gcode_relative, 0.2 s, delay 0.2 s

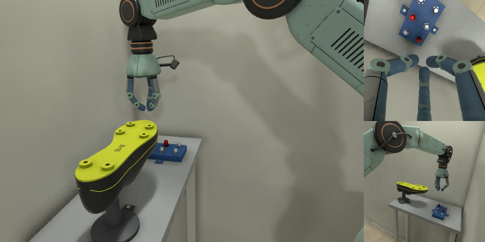R 503 -328 172, -1 0 -100, 15 99 0, 13, tips 0 -19 145, 11 6 144, -11 6 144. Base. Camera 349 329 368, 8 -94 -34, -100 -7 -3

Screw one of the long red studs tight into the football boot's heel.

G91 G1 X2.9 Y-6.7 Z-27.7 A0.0 B0.0 C0.0 S21.9
